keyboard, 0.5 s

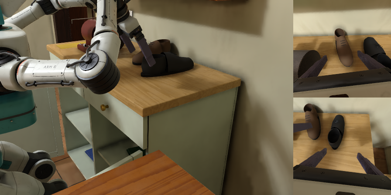R -19 258 947, 38 85 37, 54 12 -83, 128. L -61 254 1209, 56 69 46, 67 -5 -74, 128. Camera 1226, 0 41 91, 100 -1 0

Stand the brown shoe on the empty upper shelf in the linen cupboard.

R> d25 r11 s9 k3 q9 l7 L> d13 w7 i3 e3 j1
